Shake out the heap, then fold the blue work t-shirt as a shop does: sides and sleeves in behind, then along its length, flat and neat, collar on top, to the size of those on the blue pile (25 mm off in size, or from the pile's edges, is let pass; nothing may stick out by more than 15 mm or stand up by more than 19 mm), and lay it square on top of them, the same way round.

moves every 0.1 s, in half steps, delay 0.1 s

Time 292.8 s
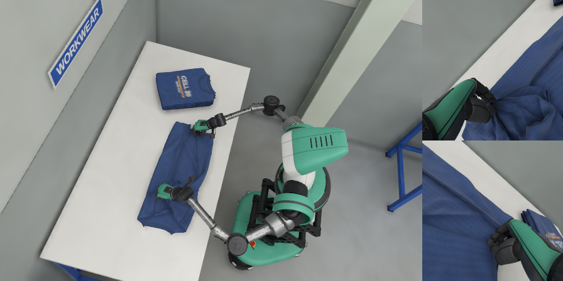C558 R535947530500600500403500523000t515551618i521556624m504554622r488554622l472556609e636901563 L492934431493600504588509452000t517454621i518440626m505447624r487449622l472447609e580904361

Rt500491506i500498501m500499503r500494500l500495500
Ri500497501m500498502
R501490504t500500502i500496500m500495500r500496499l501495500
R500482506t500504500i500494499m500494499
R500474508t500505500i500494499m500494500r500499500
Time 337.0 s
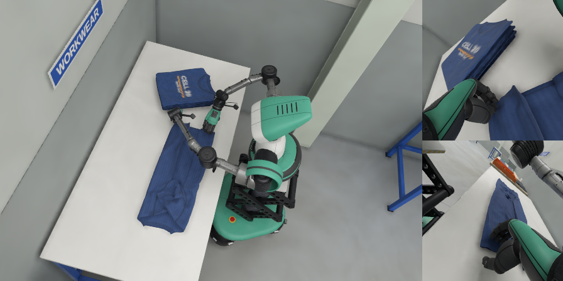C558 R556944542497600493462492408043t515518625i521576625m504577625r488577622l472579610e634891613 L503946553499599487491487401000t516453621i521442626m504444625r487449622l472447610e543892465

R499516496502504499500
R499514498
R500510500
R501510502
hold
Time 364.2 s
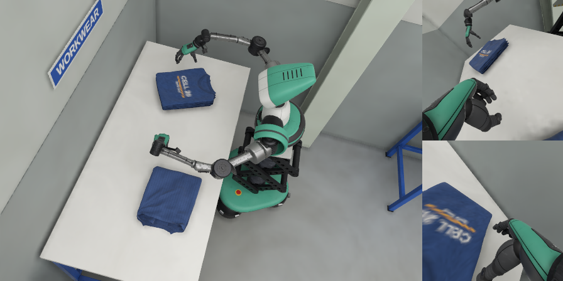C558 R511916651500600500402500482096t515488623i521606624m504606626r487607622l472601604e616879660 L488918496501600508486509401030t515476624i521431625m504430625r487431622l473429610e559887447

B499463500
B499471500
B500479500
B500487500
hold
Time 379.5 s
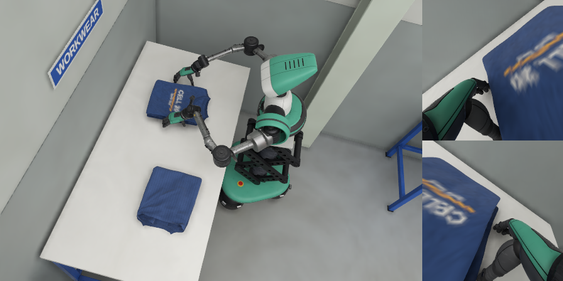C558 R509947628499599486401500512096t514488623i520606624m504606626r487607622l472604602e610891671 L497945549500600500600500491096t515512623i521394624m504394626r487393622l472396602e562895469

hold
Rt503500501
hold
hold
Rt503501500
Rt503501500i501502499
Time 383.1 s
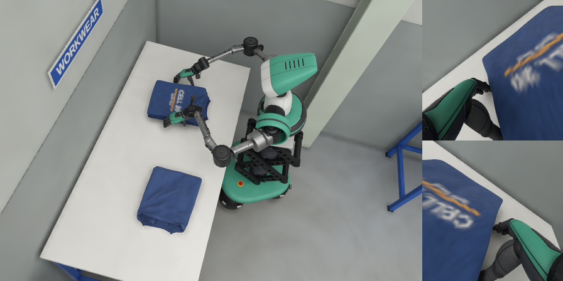C558 R509947624498599487401499512096t516490622i521605624m505606626r487607622l472604602e609891670 L499944549500600500600500492095t516508623i520403626m504394626r487393622l472396602e562894469

R503502491 L508500498t500503499i501499500
R505502490i502501500 L506500498500498500500i501500500
R505502490500502500500 L506498498
R505502490 L508498498
R503502491500502500500i501500500 L508498498
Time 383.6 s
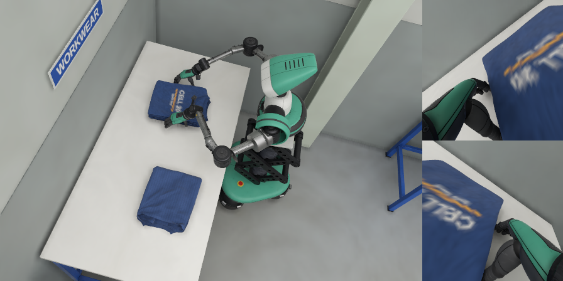C558 R510947623498599486401500513096t516491623i521606624m504606626r487607622l472604602e609891670 L500945549500600500600500494096t515512623i521402626m504394626r487393622l472396602e562894468

R503502491 L508500498500498500500i501502501
R503502491500502500500t504500500 L508498500
R505502490 L508498500t501500500i501503501
R505502490i500499500 L509498501i501504501
R503502491500502500500t504500500 L507500502500500500500
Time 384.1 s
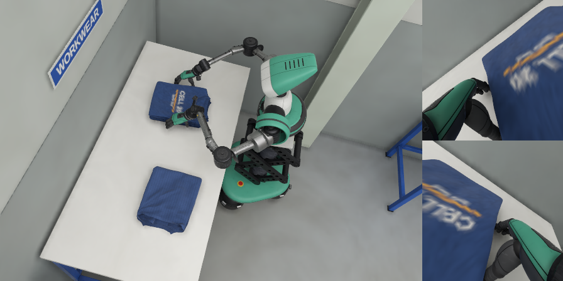C558 R510947622498599487401500514096t515491622i522607624m504606626r487607622l472604602e609891670 L502945548500600500600500495096t514512623i521401626m504394626r487393622l472396602e563894467

hold
Lt502499500
R501502496500502500500i500498501 Lt503499500
Lt503499500
Lt503498501
Ri500498500 Lt503497501
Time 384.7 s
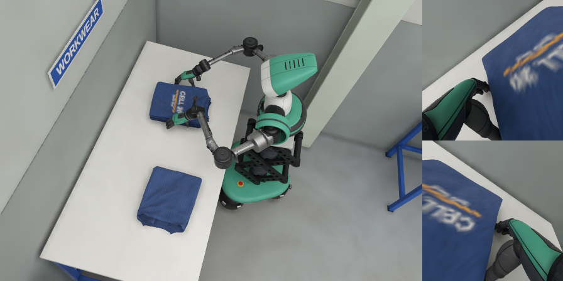C558 R511947621498599486401500515096t513491622i521606624m504606626r487607622l472604602e609891670 L503945548500600500600500495096t514511623i520402626m504394626r487393622l472396602e563894467

Ri500497501 Li502503501
Ri500497501
Ri500495501 Lt504498500i502502500
Ri500495501
Ri500495501
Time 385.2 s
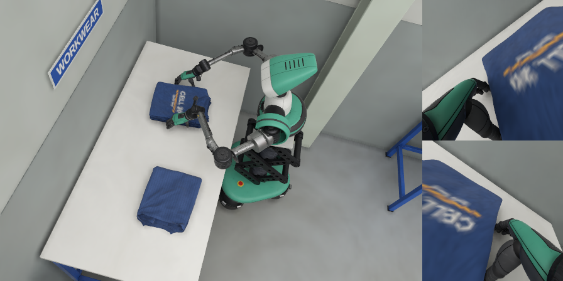C558 R511947621498599486401500515096t513491622i521604624m504606626r487607622l472604602e608891670 L503945548500600500600500495096t515509623i521401626m504394626r487393622l472396602e563894467

Ri500493503 L501498504t503498501i502504502
Ri501492503
hold
R502502499i501494501 L501498502i502504501
R504500507i501496501 L500496494i502501500
R505494515i501498500 L499494484t504499500i502499499
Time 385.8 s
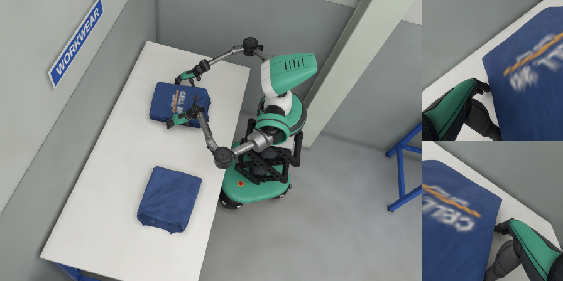C558 R511947621497599486401499515096t514491622i521600626m504606626r487607622l472604602e609891670 L503945548500600500600500495096t515509623i521402627m504394626r487393622l472396602e563894467

R504486520i501501499e509484510 L498488480i501495498
R502472520t500499501i500507498e509480510 L497478478t498504500i499490498
R502460518504500499500t497497501i500508498 L498466482i499490497
R501446516506500498500 L498454486t497504500i499493498
R502436512508500498500t498498500i500503499 L502446493
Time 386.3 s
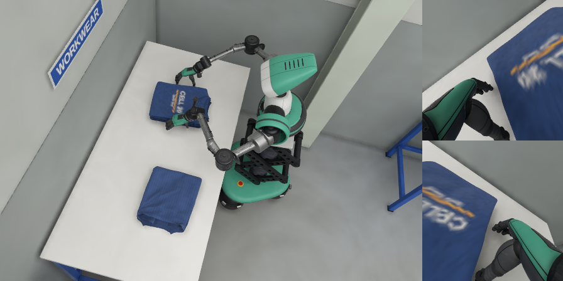C558 R511942625498599487401500516096t518490623i522603625m504606626r487607622l472604602e611888672 L502940543500600500600500495096t517511623i522398625m504394626r487393622l472396602e565892463

R501430510506498498500t499509501i499493501m500496500r500496500l500497502 L502440499t499492501i500507501m500504500r500504500l500502502
R499432509507494496500t499515501i499487501m500491500r500490500l500493504 L505436509499498498500t499486502i500513501m500510500r500510500l500507504e490472509
R495434512506490494500t499513501i500486501m499489500r500489500l500491505 L508438519501496496500t500485501i500513500m500511499r500511500l500508504
R493436513506486494500t500509501i500495500m499489500r500489500l501491504 L510436526500494494500i500504500m500511500r500511500l500509504
R494436514505486494500t500503499i500497500m500495500r500496500l500496502 L511438530500494492500i500503500m500505500r500504500l500503501
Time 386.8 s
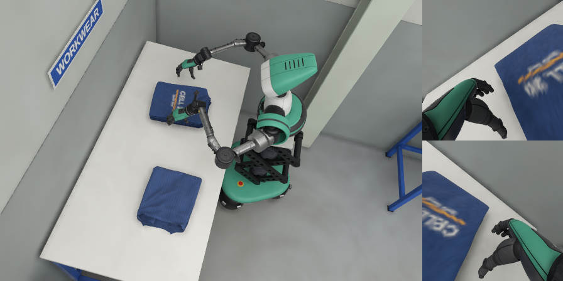C558 R511926628501600493401502512080t515500626i521593625m504598626r487598622l472598606e610882672 L504926544502600500600498496081t515501624i521407625m504402625r487402622l472402606e564887464

R493436513506486494500t500501498m500495500r500496500l500498501 L510436532500494494500m500505500r500504500l500502501
R493436513506486492500t500500499i500498500r500497500l500498501e486468488 L512438532500494494500t499504499i500501500m500501500r500503500l500502501
R493438513506486492500t500502500i500497500m500498500 L511438530500494494500t500496501i500506500m500505500
R493444513505488494500t500499500i501500500r500500499l500499500 L511444528498496494500t500499500i500501500m500501500
R496466508t499500500i500501500m500499500r500499500 L507466517499498496500t500489499i500504500m500502500
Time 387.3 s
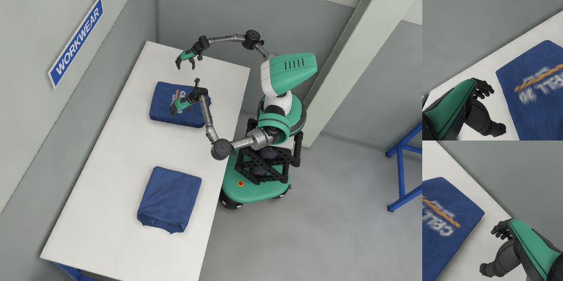C558 R510910632507600499400507500070t515504624i521589625m504590626r487591622l472592608e606876669 L507910552507600501600493501072t515497625i521411626m504410625r487409622l472407608e559881473

Rt500499500i500501500 Lt500481498i500507500m500504500
Rr500499500 Lt500503500i500498500m500499500
Lm500499500
Lt500513500
hold
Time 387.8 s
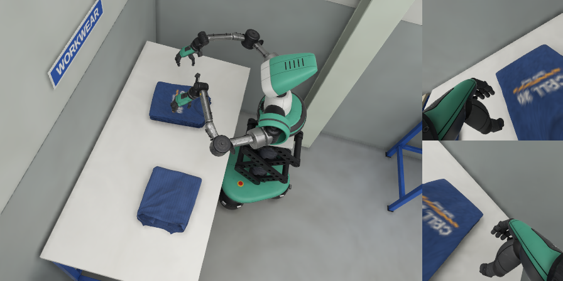C558 R509906633509600500400509497070t515504625i521589625m504589626r487590622l473589609e605874668 L508906554509600500600491502064t515491625i521413626m504411625r487410622l472408608e558879476

R500500500500498500500t500502500i500498500m500497500r500497500l499500500 L503500503500498500500t500499500i500502500m500503500r500502500l500505501
R498502501499490498500t500504500i500495500m500495500r500495500l499497500 L512504519502492499500t500496500i500504500m500505500r500504500l500507501
R495506504497482499500m500495500r500495500l500498500 L524506537503488501500i500504500m500505500
R491508505496476499500t500504500i500495500m500495500r500495500l500500499 L531508547504484501500t500497500i500504500m500504500r500504500l500503500e489496531
R492510507496476499500t500504500i500496500l499503498 L531508547504484501500t500497500i500504500m500503500r500504500
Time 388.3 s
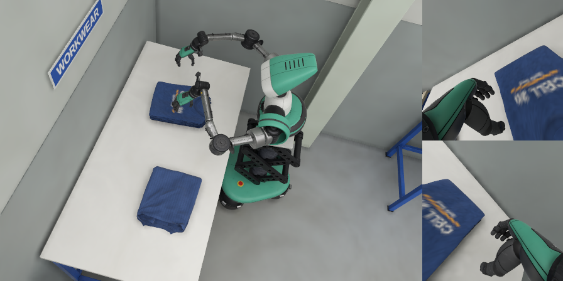C558 R508907633509600500401509491063t515507625i521585625m504585626r487585621l473583611e605875668 L510907557509600502599491507063t515492625i521414626m504415625r487413622l472415609e557880478

R493510504496476499500t500504500l499503498 L531508547504482501500t500501500i500500499m500501500r500504500
R493508504496476499500t500503500i500498500m500498500l499502498 L533508546503482501500t500492500i500504500m500503500
R491508505497476499500t500509499i500495499m500497499 L533510546503484501500t500499500i500501500m500501500
R491508505497476499500t500501500i500501500m500501500l500497499 L533510546504484501500t500495499i500504500m500502499e492490542
R491508505496476499500i500502500m500501500l500501499 L531510547504484499500t500501500i500499500m500499500e494476542
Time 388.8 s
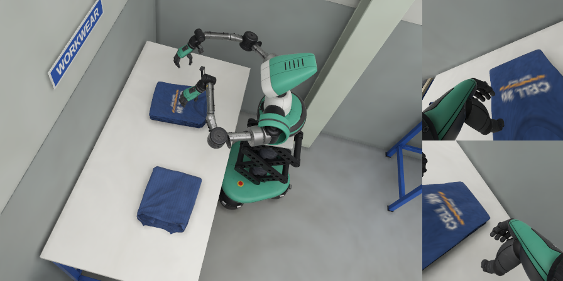C558 R506909635511599499405510470052t515513624i521580625m504580625r487582621l473583610e603877666 L518909569507600506597492521053t515487625i521419625m504419625r487417622l472416609e554880488

R493508504496476499500m500502500l500501500 L532506549504484499500i500499500e496468541
R493510504496476499500t500498500 L534508548504484501500e497470545
R493510504496476499500 L534508548504484501500e500470546
R491508505496476499500 L533508546504484501500e502470546
R491508505497476499500 L533508546504484499500e503470551
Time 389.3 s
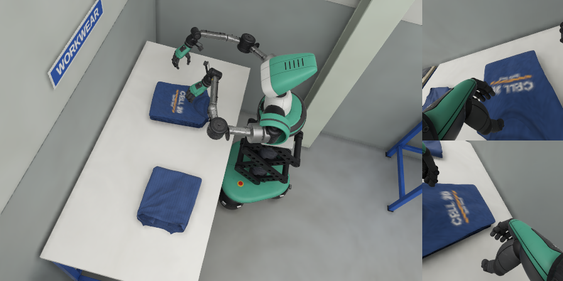C558 R504912636512599497414509451055t515512624i521582625m504582625r487582621l473584609e599879663 L526912581505599510593492535055t515488625i521418625m504418625r487417622l472416609e553873499

R493508504497476499500 L533510546504484499500e505472551
R493508504498476501500 L531508545503484501500e507474550
R495504504498484501500 L520504530503490501500e506482534
hold
L502498499
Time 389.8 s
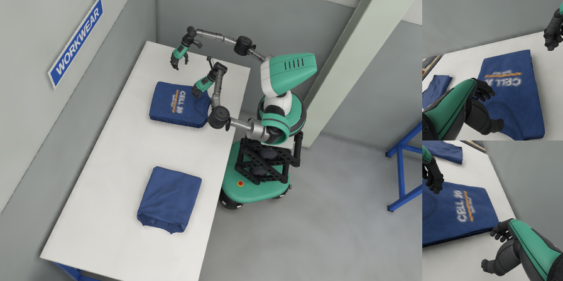C558 R502914637513599498425508435055t515512624i521582625m504582625r487582621l473584609e594880658 L533914592503599513588492547055t515488625i521418625m504418625r487417622l472416609e554866511

hold
hold
B500503503
B500513511
B500527523
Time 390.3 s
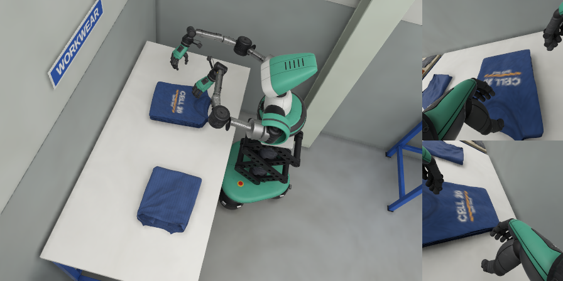C558 R502914637513599497425508434055t515512624i521582625m504582625r487582621l473584609e594880657 L533914591503599513588491547055t515488625i521418625m504418625r487417622l472416609e554866510

B500541535
B499552545
B498560552
B498565556
B498565557
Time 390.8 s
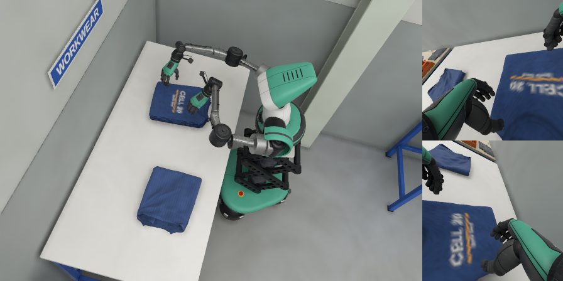C558 R489914597514599499434508425055t515512624i521582625m504582625r487582621l473584609e577880628 L525914555501599514581491557055t515488625i521418625m504418625r487417622l472416609e557866478

B498562555
B498556549
R503498503 B499546540
B500533528
B500518516
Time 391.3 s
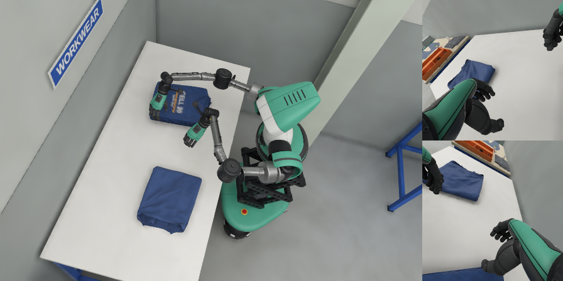C558 R480914537514599502448509415055t515512624i521582625m504582625r487582621l473584609e561880585 L523914503499599514570491571055t515488625i521418625m504418625r487417622l472416609e567866433

B502510509
B507511514
B515521526
B522532539
B527542549
